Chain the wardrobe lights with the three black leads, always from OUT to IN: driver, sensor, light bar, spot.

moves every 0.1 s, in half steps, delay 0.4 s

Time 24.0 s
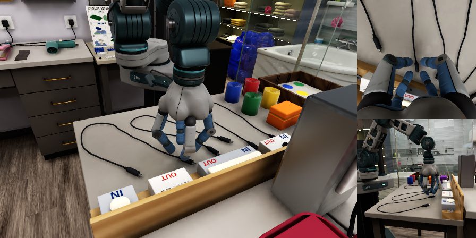C531 R509578348500600500599500516033t500474657i526500658m500526658r474500658e482472402

R501510498
R500506500
hold
hold
R500502500
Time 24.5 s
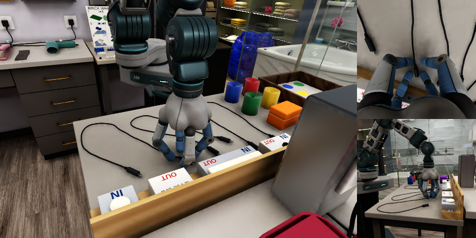C531 R509583348500600500598500518033t500474657i526500658m500526658r474500658e484474400

R500500500
hold
Rt500506500i494500500m500495500r505500500
Rt500510500i490500500
Rt500505500i495500500m500495500r506500500
Rt500505500i495500500m500495500r506500500
Ri497500500m500495500r506500500
Rt500503499i495500498m500495498r505500498
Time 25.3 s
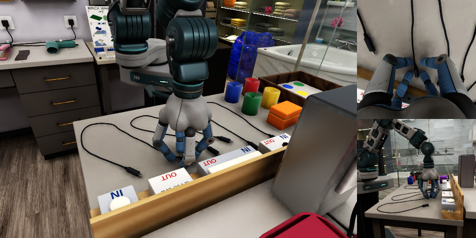C531 R509584348500600499598500518032t500474657i526500657m500526658r474500658e484474400

Rt500510495i484500492m500484492r516500492
Rt500516491i476500486m500475485r524500485
Rt500512494i483500490m500479488r520500488
Rt500503499i493500496m500487493r513500493
R501502498t500503499i492500496m500486493r514500493
